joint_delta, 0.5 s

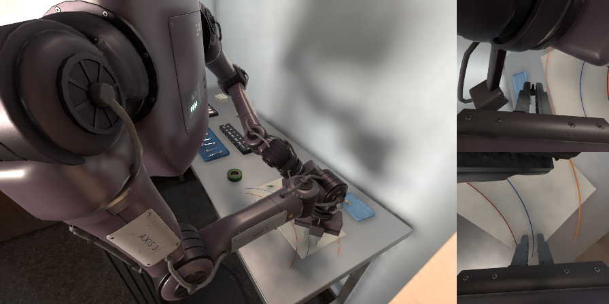R joints 7 -6 -39 82 11 -91 -49, 413 33 828, 0 0 -100, 97 -23 0, 14. L joints 19 51 -76 116 25 -51 -27, 450 126 900, 72 -12 -68, -69 -7 -72, 8. Torso joints 846. Base. Camera 242 -362 1407, -12 81 -58, 99 13 -3

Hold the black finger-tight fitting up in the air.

R501498502493499506500500 L389455316456921853163492 B500500500
